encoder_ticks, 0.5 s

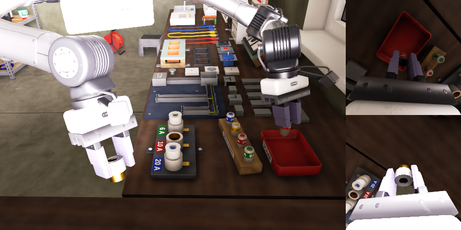R joints 87 17 -94 66 -105 66 -155, 710 -79 148, 38 9 -92, 44 -89 10, 34. L joints 56 43 -53 87 -128 85 42, 635 323 96, 34 5 -94, 15 -99 0, 21. Torso joints 303. Base. Camera 1066 -76 454, -81 23 -53, 30 95 -4
3040,2246,975,2795,858,2796,280,34,2690,2538,1439,3039,588,3014,2525,21,303,0,0,2048

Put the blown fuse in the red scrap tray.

3040,2246,975,2796,858,2796,281,0,2677,2536,1435,3031,580,2997,2524,17,303,0,0,2048
